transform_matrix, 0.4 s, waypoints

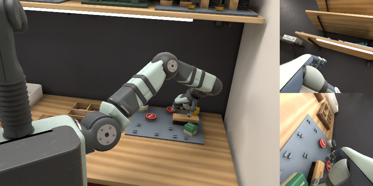R 246 -687 909, 12 -28 -95, 93 37 1, 39, tips 12 4 104, 12 74 105, 5 37 62, -9 34 56. L 541 139 1187, 17 -97 -14, -91 -10 -41, 81, tips 13 10 103, 18 -89 104, 3 -89 105, -11 -90 102. Base. Camera -529 33 1496, 76 -48 -43, -52 -86 4
right matrix: -0.346 0.930 0.123 0.246 0.886 0.367 -0.283 -0.687 -0.309 0.011 -0.951 0.909; gripper: 0.039; thumb: 0.012 0.004 0.104; index: 0.012 0.074 0.105; middle: 0.005 0.037 0.062; ring: -0.009 0.034 0.056
left matrix: -0.386 -0.906 0.174 0.541 -0.200 -0.102 -0.975 0.139 0.900 -0.411 -0.142 1.187; gripper: 0.081; thumb: 0.013 0.010 0.103; index: 0.018 -0.089 0.104; middle: 0.003 -0.089 0.105; ring: -0.011 -0.090 0.102
base: 0.000 0.000 0.000

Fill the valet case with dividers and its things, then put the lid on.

right matrix: -0.257 0.963 0.080 0.210 0.916 0.269 -0.298 -0.718 -0.308 -0.003 -0.951 0.881; index: 0.012 0.075 0.105
left matrix: -0.385 -0.907 0.174 0.541 -0.200 -0.102 -0.974 0.139 0.901 -0.410 -0.142 1.187
